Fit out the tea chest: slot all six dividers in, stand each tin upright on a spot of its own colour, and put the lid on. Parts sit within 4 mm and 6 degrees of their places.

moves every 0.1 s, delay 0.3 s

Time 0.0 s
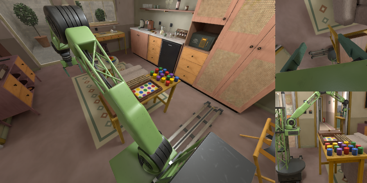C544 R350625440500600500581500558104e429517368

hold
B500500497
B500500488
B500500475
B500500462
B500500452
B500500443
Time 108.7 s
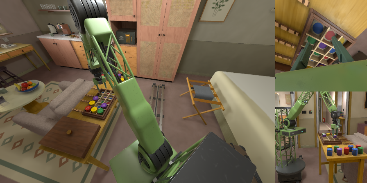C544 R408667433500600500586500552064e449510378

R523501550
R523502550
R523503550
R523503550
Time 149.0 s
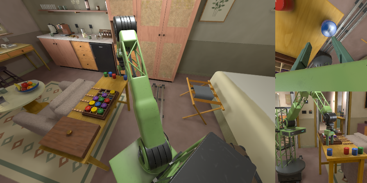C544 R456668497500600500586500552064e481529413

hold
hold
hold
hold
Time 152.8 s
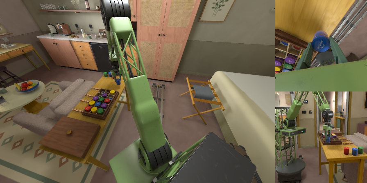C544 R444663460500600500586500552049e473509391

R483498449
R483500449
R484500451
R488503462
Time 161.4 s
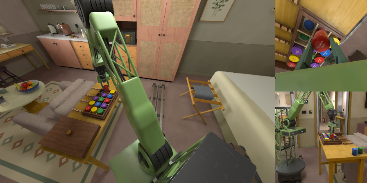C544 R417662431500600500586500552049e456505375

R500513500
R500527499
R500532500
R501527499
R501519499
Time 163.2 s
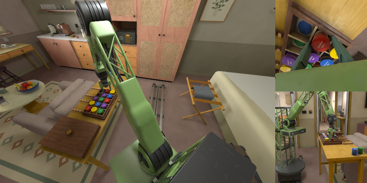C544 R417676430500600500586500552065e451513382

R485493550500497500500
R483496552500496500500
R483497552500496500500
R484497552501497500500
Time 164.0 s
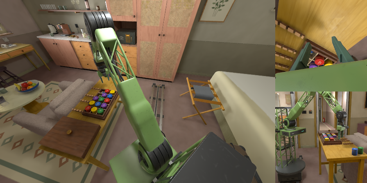C544 R406666466500600500581500559065e451524394

R484502552501496500500
R483503552501497500500
R484504552501497500500
R484505551501497500500
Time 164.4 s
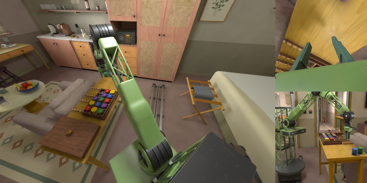C544 R399666488500600499578501563065e448539406

R484506548501497501500
R488509537501498501500
R493512524
R496509511501499500500
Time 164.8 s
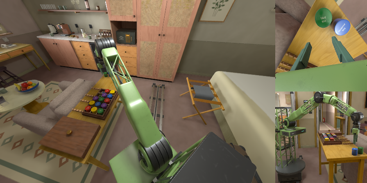C544 R393667508501600500575500566065e445559418

R499505504
R500502500500500500500
hold
hold
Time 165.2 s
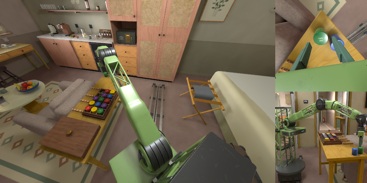C544 R389671522500600500573500568065e443576425

hold
R500513500
R500524500
R499522500
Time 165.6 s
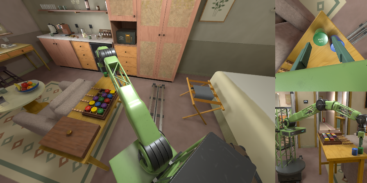C544 R389672522500600500573500568065e442576425

R500510500500500500460
R500503500500500500460
R500501500500500500460
R500499499500500500460
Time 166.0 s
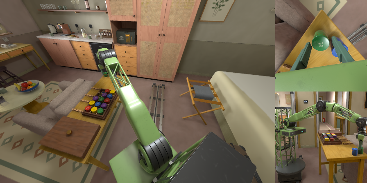C544 R388679522500600500573500568065e442579426

R500499500500500500490
R500500500500500500490
R500500500500500500490
hold
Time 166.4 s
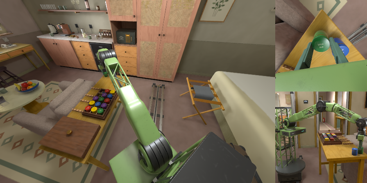C544 R388679522500600500573500568050e442580426

hold
hold
R500489500
R501480496
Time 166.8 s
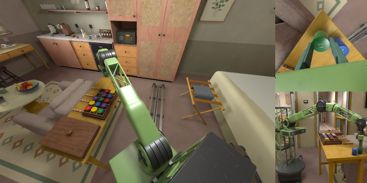C544 R388680522500600500573500568049e442580426

R502478480500501500500
R503483464500503500500
R504485453500503500500
R505487450500503500500
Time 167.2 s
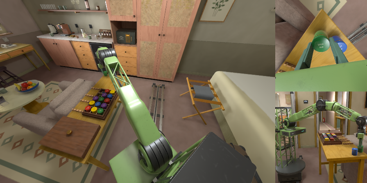C544 R389674520500600500573500568049e442577425

R505489448500503500500
R505490448499503500500
R505490449499503500500
R504491449499503500500
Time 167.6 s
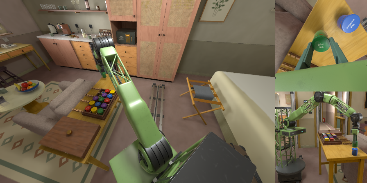C544 R390669500500600501576500564049e443554414

R504491448499503499500
R505492449499503499500
R505493449500503500500
R505493449500503500500
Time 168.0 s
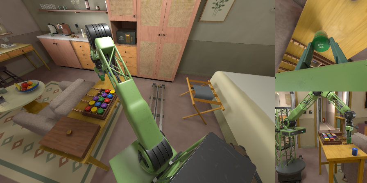C544 R392665481499600501579500561049e444535401

R505493449499503500500
R504494449499503500500
R505495448499503500500
R505495448499503500500
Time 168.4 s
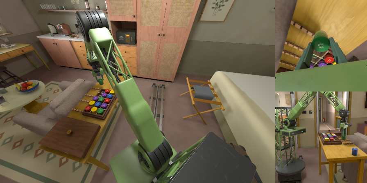C544 R395662456500600501582500557049e445522388

R505496449500503499500
R505497452500503499500
R503503464
R502507478
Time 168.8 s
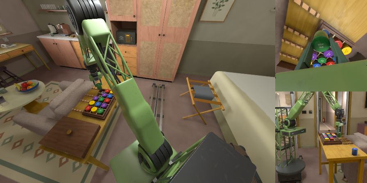C544 R397660433500600500585500553049e446511376

R501507490499500500500
R500504498
hold
hold
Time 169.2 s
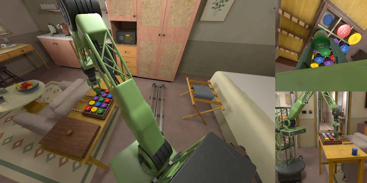C544 R398661419501600500586499552049e445506368

R500499500
hold
R500501500
R500509499
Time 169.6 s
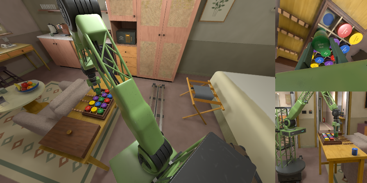C544 R398662420500600500586500552049e444506368

R501520498
R501530499
R500533500
R500525500
R500514500
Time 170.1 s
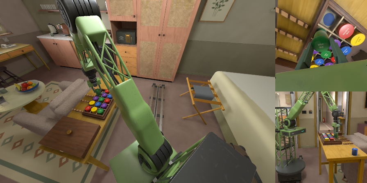C544 R398665419500600500586500552049e443508370

R500505500
R500503500500500500515
hold
hold
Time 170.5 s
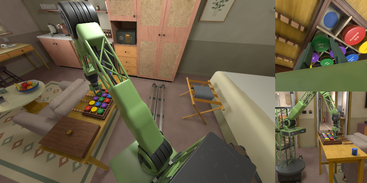C544 R398676419500600500586500552049e438515374

hold
hold
hold
R500490500
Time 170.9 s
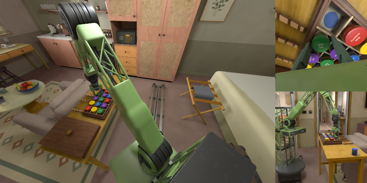C544 R398677419500600500586500552063e438515375

R500480503
R501477517
R502483534
R503490546
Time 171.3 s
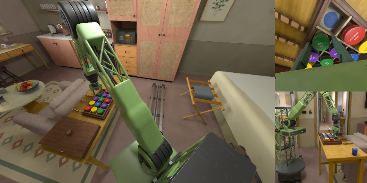C544 R398675419500600500586500552065e439514374

R504493550
R504496552
R503496553
R503498553
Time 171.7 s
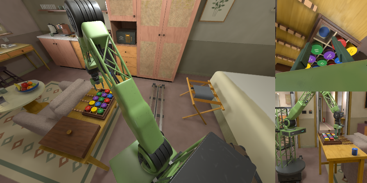C544 R399668435500600500586500552065e444513377

R504498553
R504499553
R503499553
R503501553
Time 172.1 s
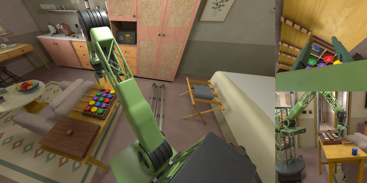C544 R401666457500600499586500552065e447521388

R504501553
R503502553
R503502552
R503503552
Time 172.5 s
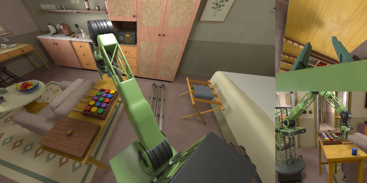C544 R402666480500600499586500552065e449531400

R504503553
R504505553
R503505549
R503509537
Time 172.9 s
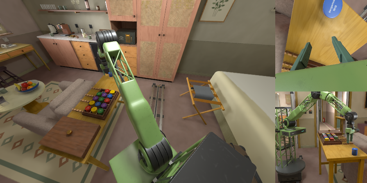C544 R404667503500600499586500552065e451545413

R501511522
R500509510
hold
R500501500
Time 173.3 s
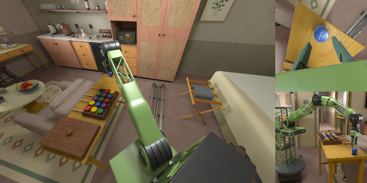C544 R406670521500600499586500552065e452563424

hold
hold
R500513500
R500525500
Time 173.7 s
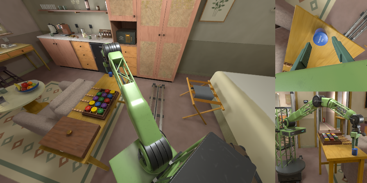C544 R405671523500600500586500552065e452567426

R500524500
R500510500500500500460
R500502500500500500460
R500501500500500500460
